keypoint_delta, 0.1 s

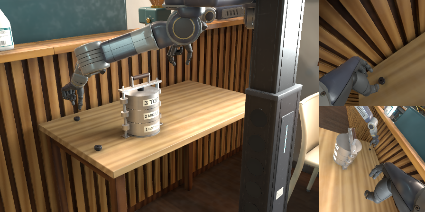R 87 332 1480, 0 100 1, -100 0 -4, 44, tips 15 17 124, 23 76 125, 6 76 125, -10 40 66, -21 39 60. L -386 498 1416, -7 99 8, 67 11 -73, 25, tips 15 -19 125, 15 -74 125, 6 -43 74, -10 -40 67, -22 -39 60. Base. Camera 579, -1 34 94, 100 2 0

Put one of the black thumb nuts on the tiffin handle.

R500500500496500499505500499t500500500i500500500m500500500r500500500l500500500 L495504502501501499495499505t500500500i500500500m500500500r500500500l500500500 B500500500
